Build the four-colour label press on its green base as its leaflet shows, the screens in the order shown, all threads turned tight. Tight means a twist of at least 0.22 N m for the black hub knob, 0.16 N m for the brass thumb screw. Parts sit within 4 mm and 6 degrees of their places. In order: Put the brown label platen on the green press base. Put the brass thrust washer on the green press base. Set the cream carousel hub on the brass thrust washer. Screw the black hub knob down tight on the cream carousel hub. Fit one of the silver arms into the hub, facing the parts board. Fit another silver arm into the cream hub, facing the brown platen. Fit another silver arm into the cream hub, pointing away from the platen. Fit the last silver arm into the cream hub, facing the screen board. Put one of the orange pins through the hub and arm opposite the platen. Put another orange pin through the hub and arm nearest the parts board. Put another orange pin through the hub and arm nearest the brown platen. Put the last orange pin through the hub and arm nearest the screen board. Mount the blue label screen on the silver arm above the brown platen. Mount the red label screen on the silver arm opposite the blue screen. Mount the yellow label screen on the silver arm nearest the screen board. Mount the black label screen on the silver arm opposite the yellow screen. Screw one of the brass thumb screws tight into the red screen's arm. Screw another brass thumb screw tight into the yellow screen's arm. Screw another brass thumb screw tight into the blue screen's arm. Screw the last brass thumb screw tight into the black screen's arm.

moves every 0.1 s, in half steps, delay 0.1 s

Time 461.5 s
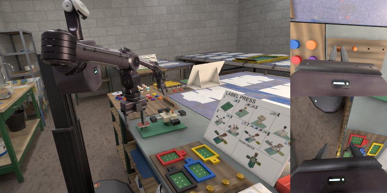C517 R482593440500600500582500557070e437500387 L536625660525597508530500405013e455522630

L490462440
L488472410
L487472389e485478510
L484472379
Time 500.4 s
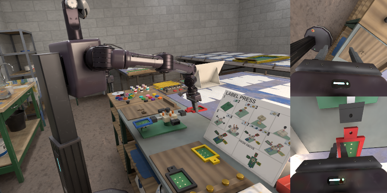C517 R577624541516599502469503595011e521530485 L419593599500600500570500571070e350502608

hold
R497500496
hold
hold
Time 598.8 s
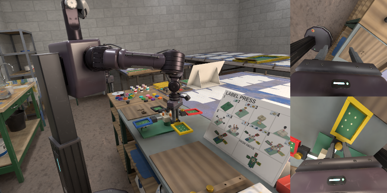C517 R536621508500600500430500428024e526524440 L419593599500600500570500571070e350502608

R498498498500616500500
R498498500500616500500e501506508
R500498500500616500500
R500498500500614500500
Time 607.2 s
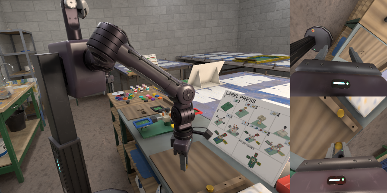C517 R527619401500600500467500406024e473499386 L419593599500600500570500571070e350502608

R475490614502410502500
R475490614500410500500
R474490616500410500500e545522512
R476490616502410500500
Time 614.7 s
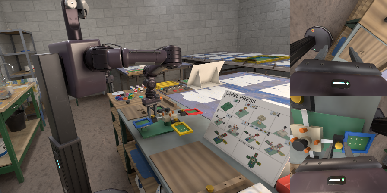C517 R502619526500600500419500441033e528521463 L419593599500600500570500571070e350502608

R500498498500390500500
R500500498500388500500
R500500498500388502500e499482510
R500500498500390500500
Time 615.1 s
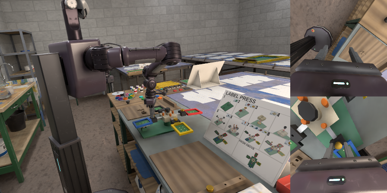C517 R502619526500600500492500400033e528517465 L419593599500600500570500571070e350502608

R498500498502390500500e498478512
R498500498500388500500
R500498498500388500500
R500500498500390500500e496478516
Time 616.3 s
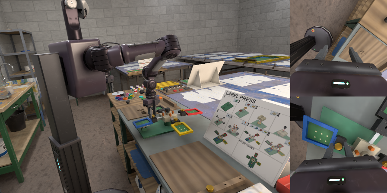C517 R502620526500600500561500579033e527510469 L419593599500600500570500571070e350502608

R498500498500436500500
hold
hold
hold
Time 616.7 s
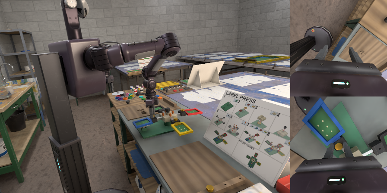C517 R502620526500600500526500597025e527508470 L419593599500600500570500571070e350501608

hold
R500500498500508500500
R500500498500550500500
R500500498500594500500
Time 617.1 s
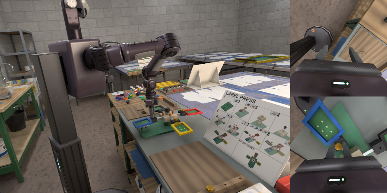C517 R502620526500600500533500594024e527508471 L419593599500600500570500571070e350501608

R501500496500612500500
R501500496500616500500
R501500496500618500500e503522490
R501500496500616500500
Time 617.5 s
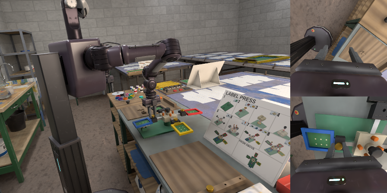C517 R502620526500600500593500536024e528513467 L419593599500600500570500571070e350501608

R498500498500616500500
R498500498500616500500e501516496
R499500496500616500500
R498498498500618500500
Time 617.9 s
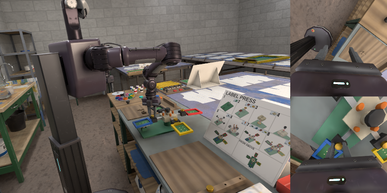C517 R502620526500600500587500450024e528517465 L419593599500600500570500571070e350502608

R498498498500618500500
R498498498500616500500
R498500498500616500500e498518498
R500500498500616500500
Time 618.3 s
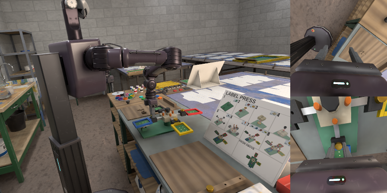C517 R502620526500600500504500400024e528523462 L419593599500600500570500571070e350502608

R500500498500616502500
R500500498500616502500e499500506
R501500496500618500500e501492506
R501500496498618500500
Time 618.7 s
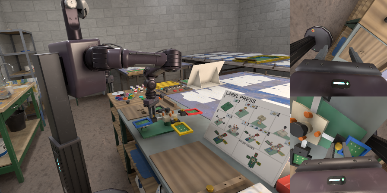C517 R502620526500600500432500426024e527525462 L419593599500600500570500571070e350502608

R500500498500616500500e499500506
R500500498500616502500e499496508
R500500498500616502500e500502502
R499500496500608502510e499496506
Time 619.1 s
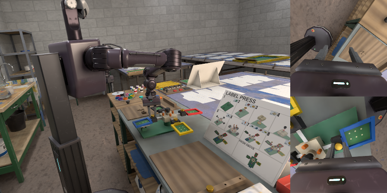C517 R502620526500600500400500507024e528525462 L419593599500600500570500571070e350502608

R501500496500568500508
hold
hold
hold
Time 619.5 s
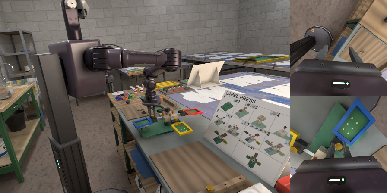C517 R502620526500600500412500547031e528524462 L419593599500600500570500571070e350502608

hold
R498498500
hold
R498498498
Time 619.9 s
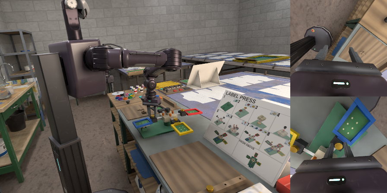C517 R502620526500600500411500546032e528524462 L419593599500600500570500571070e350502608

hold
hold
R500500498500452500500
R500500498500404500500e500482512
R498498498500388500500
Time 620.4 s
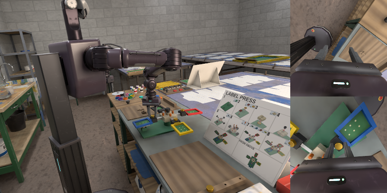C517 R502620526500600500401500512032e528522463 L419593599500600500570500571070e350502608

R498498498500386500500
R498500498500388500500e501482510
R501498496500386500500
R498498498500386500500
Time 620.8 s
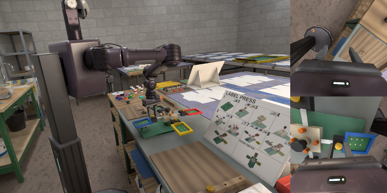C517 R502620526500600500420500440032e528519464 L419593599500600500570500571070e350502608

R498500498500386500500e498478514
R500500498500386500500
R500498498500386500500
R498498498500388500500e498474512
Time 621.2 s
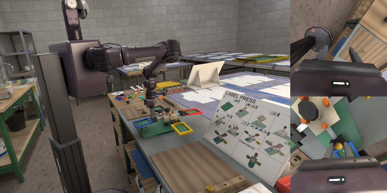C517 R502620526500600500495500400032e528515467 L419593599500600500570500571070e350502608

R498498498500388500500
R500498498500386500500
R501500496500386500500e500496502
R500500498502388500500
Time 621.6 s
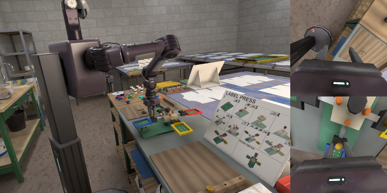C517 R502620526500600500580499440032e527510469 L419593599500600500570500571070e350502608

R499500496500388502500e500500502
R498498498500386500500
R500498498500386500500e500504502
R500498498500386500500
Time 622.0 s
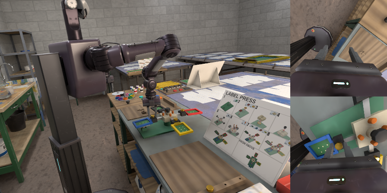C517 R502620526500600500599500512032e527509470 L419593599500600500570500571070e350502608

R500500498500386500500e499498504
R498500498502386500500e500504500
R498498498500388500500
R500498498500388500500
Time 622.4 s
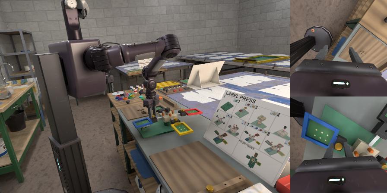C517 R502620526500600500555500584032e527509469 L419593599500600500570500571070e350502608

R500498498500394500481
R498500498500434502500
R498500498500478500500
hold
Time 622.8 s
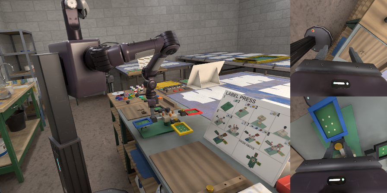C517 R502620526500600500496500600025e526506472 L419593599500600500570500571070e350502608

R500498498500500500500
hold
R500498498500508500500
R500498498500550500500
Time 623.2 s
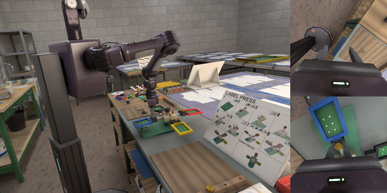C517 R502620526500600500497500600024e526505472 L419593599500600500570500571070e350502608

R500498498500594500500
R501500496500614498500
R501500496500616498500
R501498496500616500500e504522488 Le506498501
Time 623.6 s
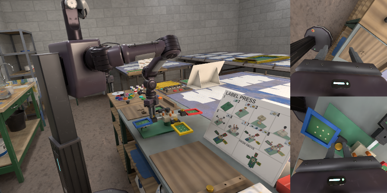C517 R502620526500600500562500578024e527510469 L419593599500600500570500571070e350502608

R498498498500618500500
R498500498500618500500
R498500498500616500500
R501500496500616500500e501518492
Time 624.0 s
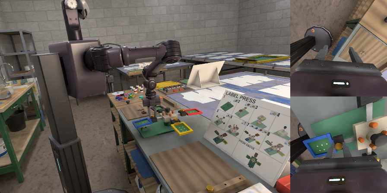C517 R502620526500600500600500500024e528515466 L419593599500600500570500571070e350502608

R500500498500616500500
R498500498500616500500
R498500498500618500500
R500498498500618500500e498518498
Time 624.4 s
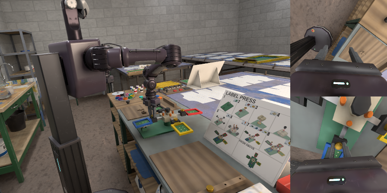C517 R502620526500600500563500422024e528520464 L419593599500600500570500571070e350501608

R501498496500616502500
R498498498500616500500
R498500498500616500500e498514500
R498500498500616500500e499500506
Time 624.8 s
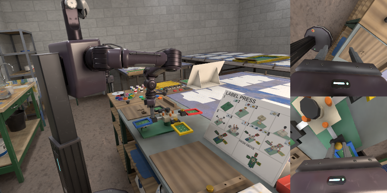C517 R502620526500600500478500402024e528524462 L419593599500600500570500571070e350501608

R501498496500618500500e499498504
R500498498500618500500
R498498498500616502500e499498506
R499500496500616502500e501490504
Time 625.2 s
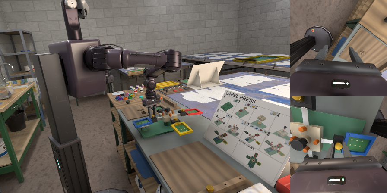C517 R502620526500600500410500456024e527525462 L419593599500600500570500571070e350501608

R498500498500618502500
R498500498500618500500e499500506
R500500498500608500510
R500498498500566502508
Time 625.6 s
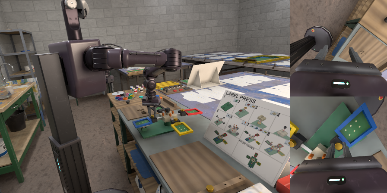C517 R502620526501600500409501542024e528524462 L419593599500600500570500571070e350501608

R498498498500522502500
hold
R498498498500500500500
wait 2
R500500498
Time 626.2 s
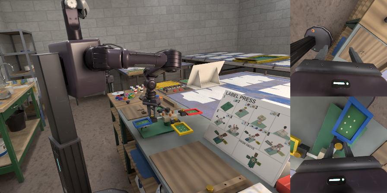C517 R502620526500600500419500559032e527525462 L419593599500600500570500571070e350501608

hold
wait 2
R498498498500452500500e501488508
R498498498500404500500
R500498498500388500500
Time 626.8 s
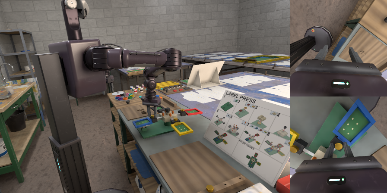C517 R502620526500600500404500527032e528523463 L419593599500600500570500571070e350501608

R500500498500386500500e500482512
R500498498502386500500
R498498498502386500500e501476508
R499500496500388500500
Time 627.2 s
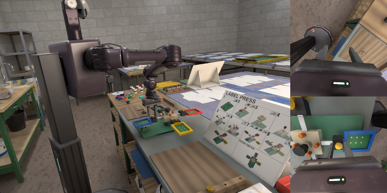C517 R502620526500600500418500443032e528519464 L419593599500600500570500571070e350502608

R498498498500386500500
R500498498500386500500
R500500498500388500500e498478516
R500500498500388500500
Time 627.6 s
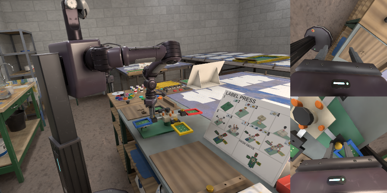C517 R502620526500600500480499402032e528516466 L419593599500600500570500571070e350502608

R498498498502386500500
R498498498502386500500e496476516
R501498496500386500500
R500498498500386500500e499494506
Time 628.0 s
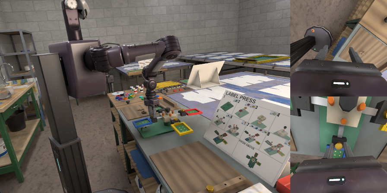C517 R502620526500600500562500422032e527511469 L419593599500600500570500571070e350502608

R498500498500386500500
R500500498502388500500e500504500
R500498498502388500500
R501498496500388500500e500500502
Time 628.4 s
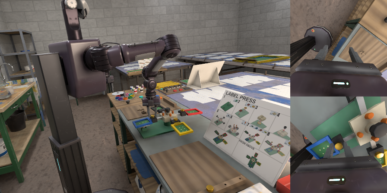C517 R502620526500600500600500497032e527509469 L419593599500600500570500571070e350501608

R498498498500386500500e499500504
R498500498500386500500e500510500
R500500498500386500500
R500498498500388500500
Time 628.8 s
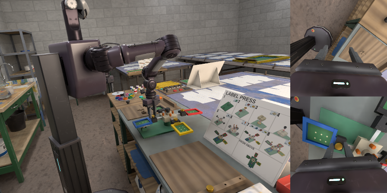C517 R502620526500600500566500575032e527509469 L419593599500600500570500571070e350502608

R498496500502394500481
R499500496500434500500
R501500496500478500500
hold
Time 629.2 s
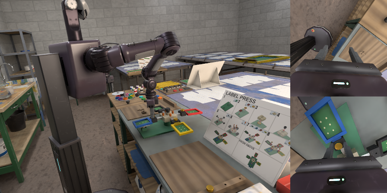C517 R502620526500600500511500599027e526506471 L419593599500600500570500571070e350502608

hold
hold
R500500498500510500500
R500500498500550500500
R500498498500594500500
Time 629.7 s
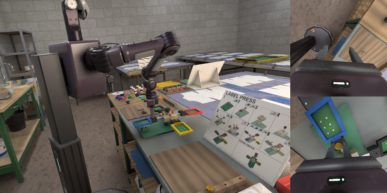C517 R502620526500600500513500599024e526506471 L419593599500600500570500571070e350502608

R500498498500614500500
R500500498500616500500
R498500498500616500500
R499500496500616500500e501520494
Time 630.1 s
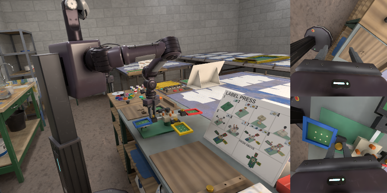C517 R502620526500600500580500560024e527512468 L419593599500600500570500571070e350502608

R499500496500616500500
R500500498500618500500
R500500498500618500500
R500498498500616500500e501518492
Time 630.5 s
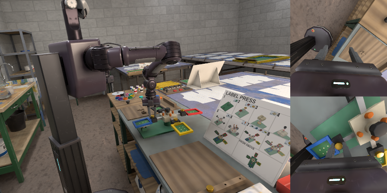C517 R502620526500600500597500475024e528517465 L419593599500600500570500571070e350501608

R500498498500616500500
R498498498500618500500
R498500498500616500500
R498500498500616500500e498516498
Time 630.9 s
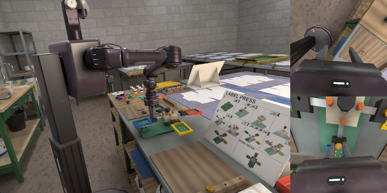C517 R502620526500600500530500405024e528523463 L419593599500600500570500571070e350501608

R501498496500616500500
R501498496500616500500e498510500
R498500498500618500500e499498508
R498500498500618500500
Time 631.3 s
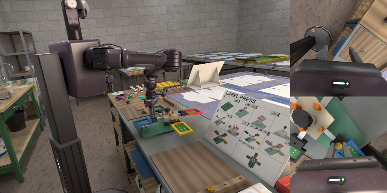C517 R502620526500600500454500411024e528525461 L419593599500600500570500571070e350501608

R498500498500616502500e499500504
R501500496500616502500e499496506
R498500498500618502500
R498500498500618502500e499500506
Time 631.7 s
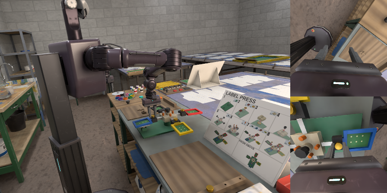C517 R502620526501600500400501491024e527525461 L419593599500600500570500571070e350501608

R501500496500616502500e501490506
R500498498500608500510
R500498498500568500508
hold
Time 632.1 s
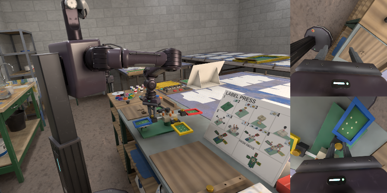C517 R502620526500600500422500563024e528525462 L419593599500600500570500571070e350501608

R500498498500504500500
hold
R498498498
hold
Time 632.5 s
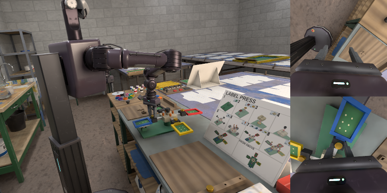C517 R502620526500600500429500570032e527525462 L419593599500600500570500571070e350501608

hold
R498500498500450500500
R498500498500402500500e501486510
R500498498500388500500
R500498498502388500500e501480508
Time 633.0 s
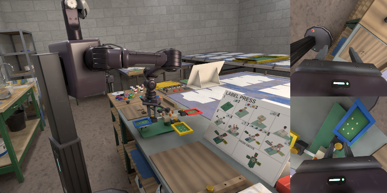C517 R502620526500600500408500540032e528524462 L419593599500600500570500571070e350501608

R498500498500386500500
R498498498500386500500
R500498498500386500500e501482508
R500498498500386500500
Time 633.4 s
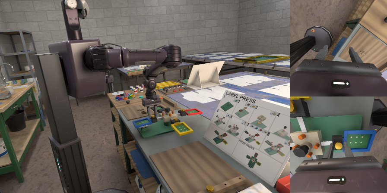C517 R502620526500600500410500456032e528520464 L419593599500600500570500571070e350501608

R498498498500388500500e500476512
R499500496500388500500
R500500498502386500500
R498498498502386500500e498476512
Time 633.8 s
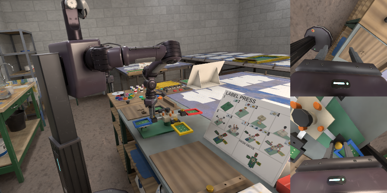C517 R502620526500600500476500403032e528515466 L419593599500600500570500571070e350501608

R498498498500386500500 Le502502502
R500500498500386500500e495476520
R500500498500388500500e496488512
R500496500502388500500
